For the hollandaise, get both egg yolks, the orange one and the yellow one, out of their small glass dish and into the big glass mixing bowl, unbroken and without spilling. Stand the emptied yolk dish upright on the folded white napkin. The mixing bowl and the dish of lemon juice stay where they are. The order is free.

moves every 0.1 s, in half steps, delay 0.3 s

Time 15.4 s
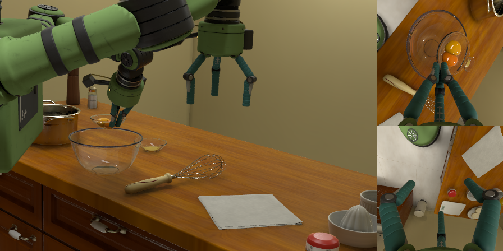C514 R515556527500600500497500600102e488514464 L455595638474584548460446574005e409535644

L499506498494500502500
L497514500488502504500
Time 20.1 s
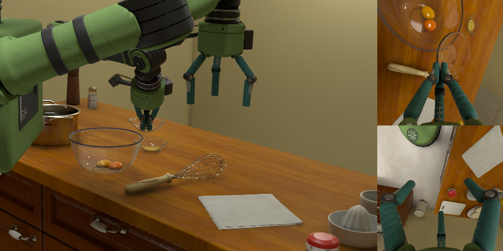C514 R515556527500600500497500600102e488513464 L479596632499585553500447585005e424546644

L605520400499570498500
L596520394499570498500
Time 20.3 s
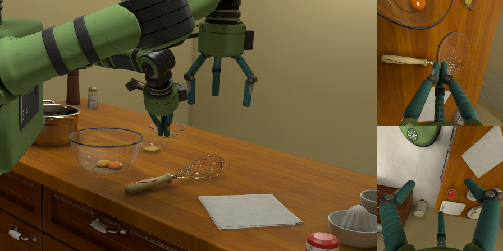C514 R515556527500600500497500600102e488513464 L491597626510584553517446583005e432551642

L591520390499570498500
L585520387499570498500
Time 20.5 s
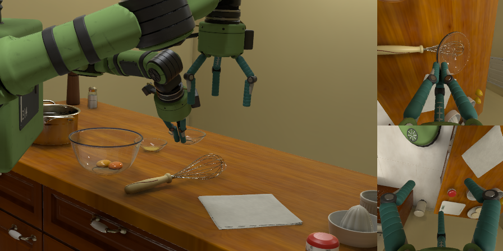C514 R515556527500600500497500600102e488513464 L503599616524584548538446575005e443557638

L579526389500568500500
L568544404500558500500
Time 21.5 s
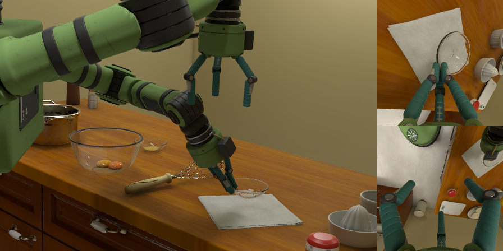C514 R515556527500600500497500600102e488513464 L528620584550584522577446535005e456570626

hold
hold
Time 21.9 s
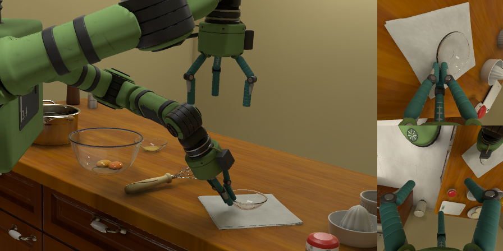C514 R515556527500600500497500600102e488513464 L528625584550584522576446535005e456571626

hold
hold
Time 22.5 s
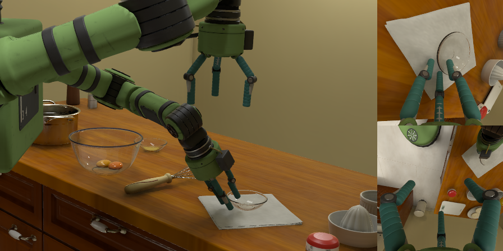C514 R515556527500600500497500600102e488513464 L528625584549584522577446535030e456571626

L495490496
L487478492
L478462491
L468446487
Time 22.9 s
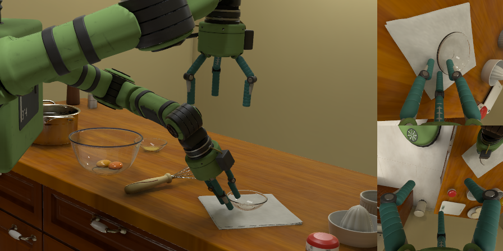C514 R515556527500600500497500600102e488513464 L528625584549584522577446535030e456571626

L460432483
L456426481
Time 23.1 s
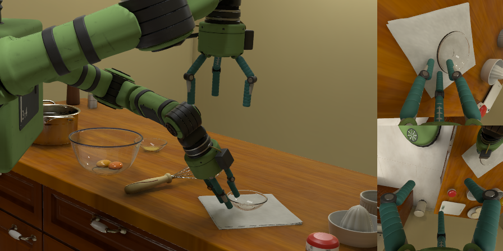C514 R515556527500600500497500600102e488513464 L527624584549584522577446535030e456571626

L458430481500500500500
L466442485
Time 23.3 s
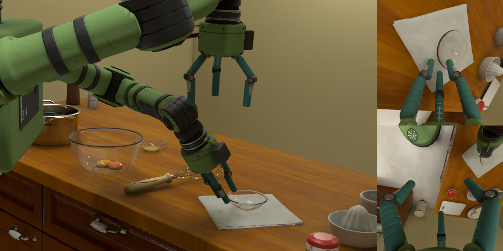C514 R515556527500600500497500600102e488513464 L524618582549584522577446535030e455568627

L476462491
L486476495
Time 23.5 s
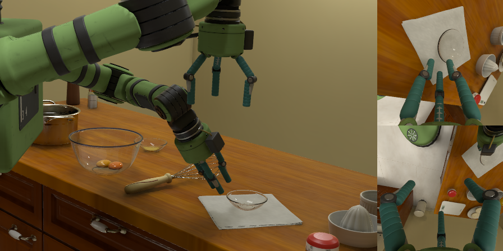C514 R515556527500600500497500600102e488513464 L520611580550584522577446535030e456566628

hold
hold
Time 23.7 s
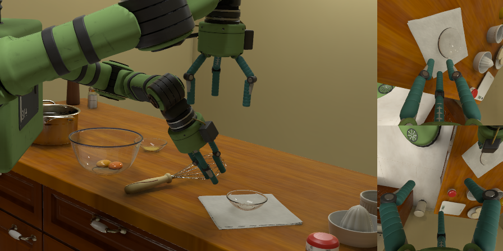C514 R515556527500600500497500600102e488513464 L518607579550584522576446535030e456566628

hold
hold
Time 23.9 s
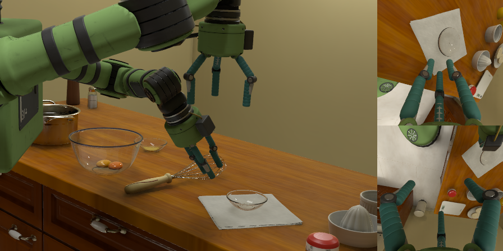C514 R515556527500600500497500600102e488513464 L516605579550584522577446535030e456565628

hold
hold
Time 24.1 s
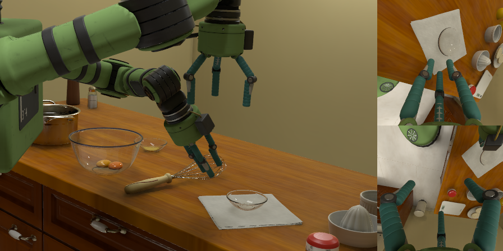C514 R515556527500600500497500600102e488513464 L516604579550584522577446535030e456565628

hold
hold
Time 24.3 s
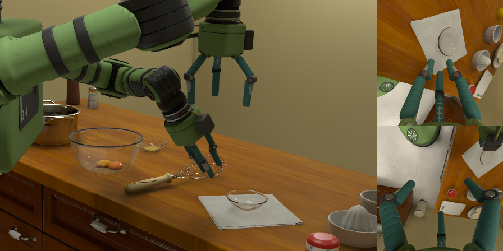C514 R515556527500600500497500600102e488513464 L516604579549584522577446535030e456565628

hold
hold
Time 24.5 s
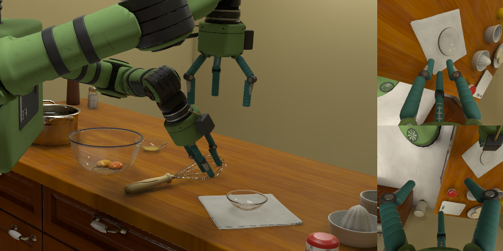C514 R515556527500600500497500600102e488513464 L516604579549584522577446535030e456565628

hold
hold
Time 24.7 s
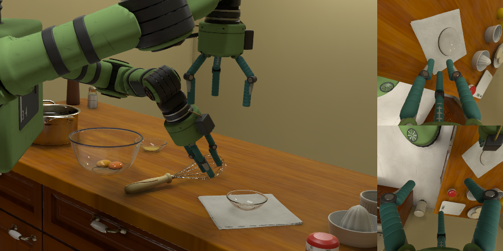C514 R515556527500600500497500600102e488513464 L516604579549584522577446535030e456565628

done
